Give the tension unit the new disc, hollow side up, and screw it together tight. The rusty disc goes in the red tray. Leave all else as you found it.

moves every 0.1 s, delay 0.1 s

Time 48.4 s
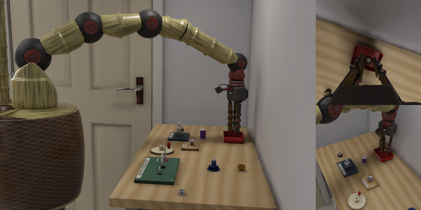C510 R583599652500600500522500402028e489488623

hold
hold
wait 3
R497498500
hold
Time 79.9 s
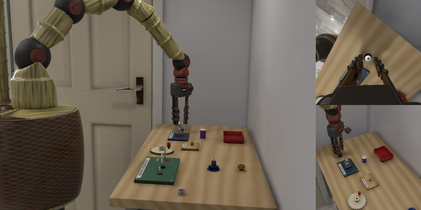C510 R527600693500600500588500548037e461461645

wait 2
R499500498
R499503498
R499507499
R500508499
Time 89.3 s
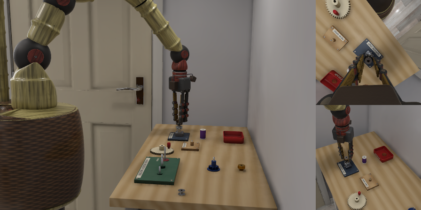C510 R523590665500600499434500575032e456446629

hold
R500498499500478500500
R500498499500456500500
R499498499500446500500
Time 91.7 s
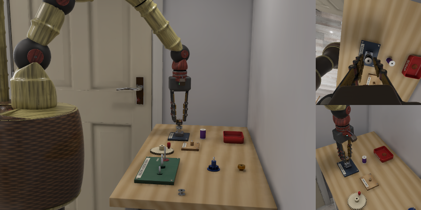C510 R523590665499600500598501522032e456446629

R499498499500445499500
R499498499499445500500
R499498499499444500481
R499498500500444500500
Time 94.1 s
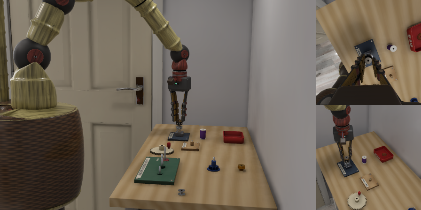C510 R523589665500600500588500453023e456446629

R499499500501555500500
R499499500501556500500
R499499500501556500500
R499499500501555500500
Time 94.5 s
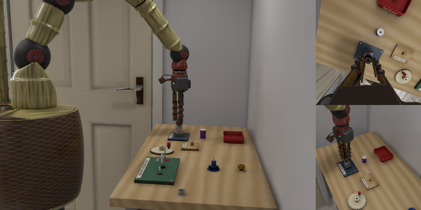C510 R523589665500600500518500402023e456446629

R500499500501555500500
R500499500501555499500
R500499500501555499500
R500499500501555499500
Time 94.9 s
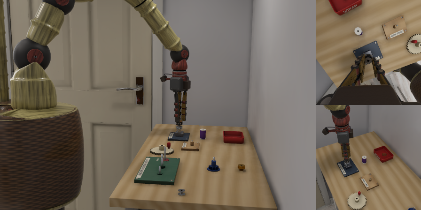C510 R523590665500600499442499419023e456447629

R500499500502556499500
R500499499502556499500
R500498499501555499500
R500498499500555499500
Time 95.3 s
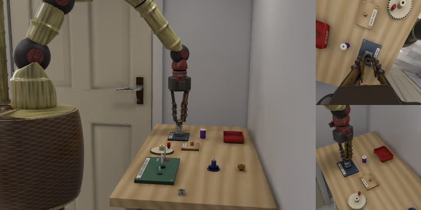C510 R523590665500600500401500485023e456447629

R500499499501555499510
R500499499501555499509
R500499499500552500500
R499499499500533500500
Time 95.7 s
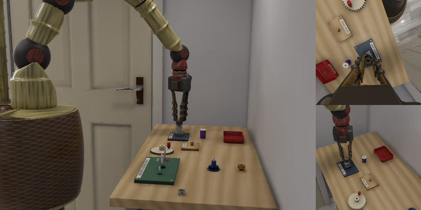C510 R523590665500600500420500560023e456447629

R499498499500513499500
hold
R499498499
hold
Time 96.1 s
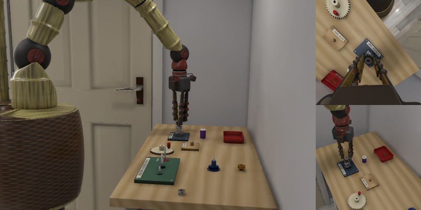C510 R523589665500600500434501575032e455446629

hold
hold
hold
R499498499500478500500
R499498499500455500500
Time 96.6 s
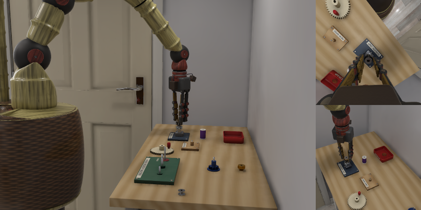C510 R523590665500600499434501575032e456447629

R499498499500445500500
R499499499499445500500
R499499499499445500500
R499499500500445500500
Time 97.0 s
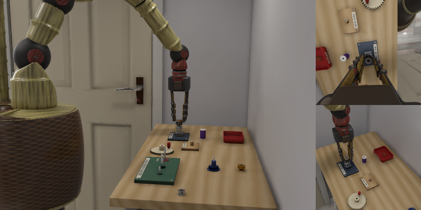C510 R523590665500600500403500524032e455446629

R499498499500445500500
R499498499499445500500
R499498499499445500500
R500498499500445500500
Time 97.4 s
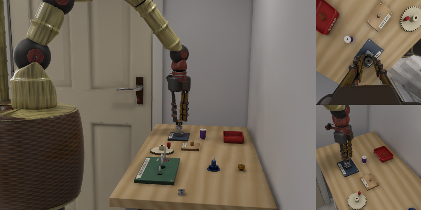C510 R523590665500600500421500439032e455446629

R500498499500445500500
R499498499499444500500
R499499500499444500500
R499499500500445500500
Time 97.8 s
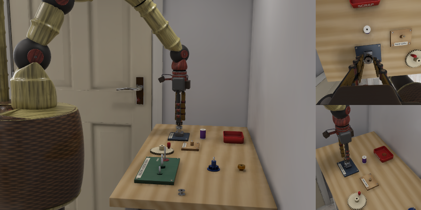C510 R523590665500600500479500402032e455446629

R499499499500445500500
R499498498500445500500
R499498499499445500500
R500498500499445499500
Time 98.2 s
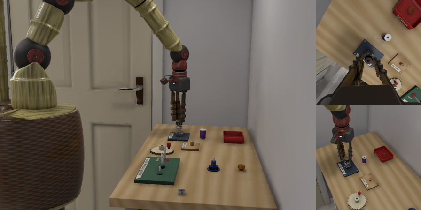C510 R523590665500600500564500423032e456446629

R500499500500445499500
R499498499500445500500
R499498499499445500500
R499498499499445500500
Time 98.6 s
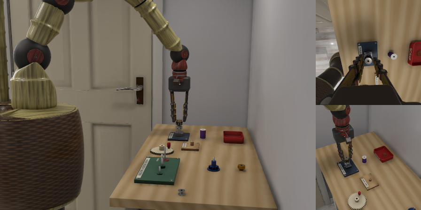C510 R523590665500600500598500482032e456446629

R499499499500445500500
R499499499500445500500
R499498499500444500500
R499498499500444500481
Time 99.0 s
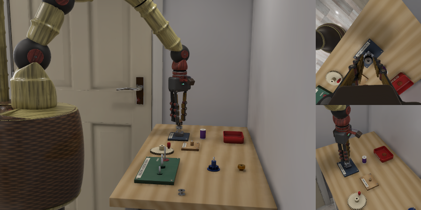C510 R523590665500600500575500566032e456447629

R500498499500445499500
R499499499499449499500
R499498500499467500500
R499498500500487500500
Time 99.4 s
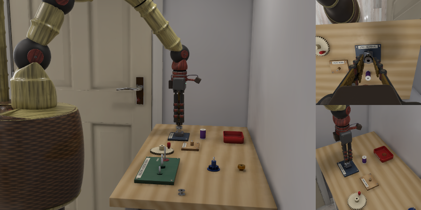C510 R523590665500600500515500599031e456447629

hold
hold
hold
hold
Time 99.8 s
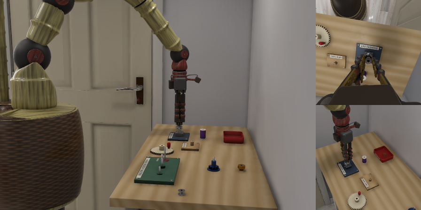C510 R523590665500600500495500600023e456447629

R499498499500522500500
R499498499501545500500
R499498499501555500500
R499498499501555500500
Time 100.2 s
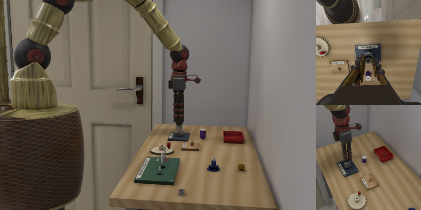C510 R523590665500600500526500597023e456447629

R499498499501555500500
R499498499501555500500
R499498499501555500500
R499498499501555500500
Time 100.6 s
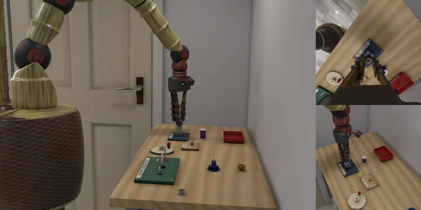C510 R523590665500600500587500549023e456447629

R499498499501555500500
R499498499501556500500
R499498499501556500500
R499498499501555500500
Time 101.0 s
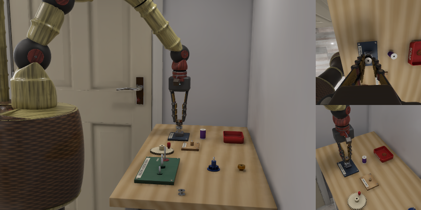C510 R523590665500600500596500471023e456447629

R499498500501555500500
R499498500501555500500
R499498500501555500500
R499498500501555500500
